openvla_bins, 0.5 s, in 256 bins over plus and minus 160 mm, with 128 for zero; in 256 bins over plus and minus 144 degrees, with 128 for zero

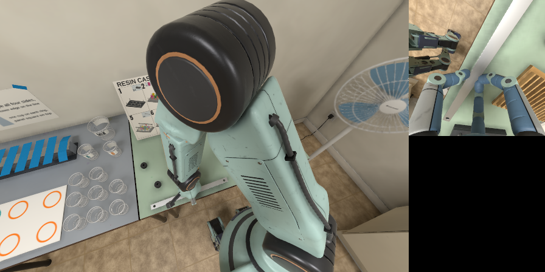R -59 234 673, 0 49 87, -32 -82 47, 11, tips 0 -22 145, 6 8 141, -4 8 143. Base. Camera 1515, 0 -54 -84

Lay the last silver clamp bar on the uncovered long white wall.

149 71 93 128 135 141 18 128 128 128 128 128 128 128 128 128 128 128 128
